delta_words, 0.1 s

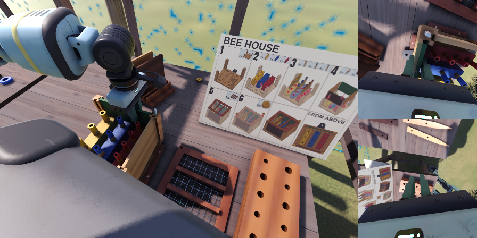R 473 178 27, 0 100 0, 3 0 -100, 14. L -128 370 309, 0 100 -1, -34 0 -94, 18. Base. Head 29 52. Camera 479, 0 78 62, 100 0 0

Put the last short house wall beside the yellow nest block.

L up 3 tipaway 0 B500500500
